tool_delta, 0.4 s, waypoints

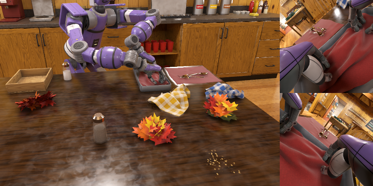R 99 485 1143, 29 95 11, 89 -31 33, 15, tips 16 34 123, 21 64 125, 4 65 125, -12 62 122. L 56 488 1298, 2 100 -1, -100 2 6, 15, tips 15 -34 123, 21 -64 125, 4 -64 125, -13 -63 121. Base. Camera 1258, 0 44 90, 100 0 0

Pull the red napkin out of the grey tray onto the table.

R500500504500500500485t501510497i499493498m500495498r500498500 L500500504499499501485t502481494i500511497m500507498r500504500 B500500500
